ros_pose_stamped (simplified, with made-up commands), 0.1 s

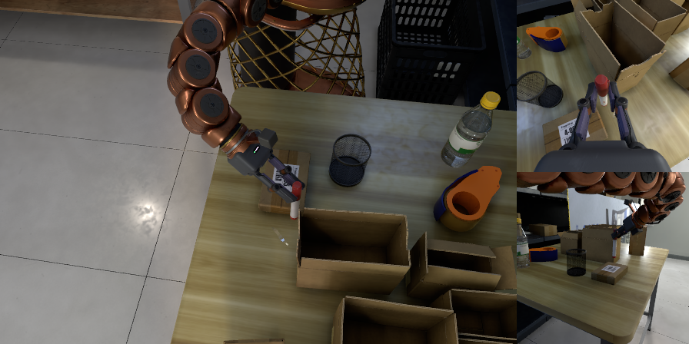R 417 -693 161, 82 8 -56, 10 -99 0, 19. Camera 631 -1029 891, -34 39 -86, 79 61 -4
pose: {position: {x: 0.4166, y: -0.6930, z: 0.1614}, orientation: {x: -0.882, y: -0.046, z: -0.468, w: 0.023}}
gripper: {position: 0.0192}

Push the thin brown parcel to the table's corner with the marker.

pose: {position: {x: 0.4166, y: -0.6921, z: 0.1527}, orientation: {x: -0.882, y: -0.051, z: -0.468, w: 0.026}}
gripper: {position: 0.0003}
